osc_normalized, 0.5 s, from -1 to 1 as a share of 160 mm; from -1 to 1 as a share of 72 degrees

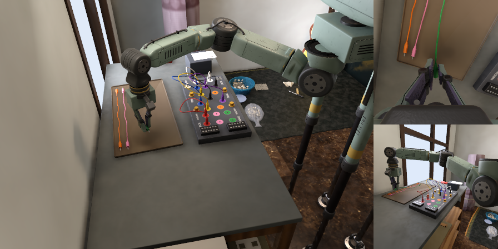R 827 -36 92, 3 -5 -100, -93 -37 -1, 11. Base. Camera 782 781 728, -10 -77 -63, -98 17 -5

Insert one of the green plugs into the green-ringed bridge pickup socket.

[-0.677, 0.106, -0.119, -0.145, -0.165, 0.663, 0.84, 0.000, 0.000, 0.000]
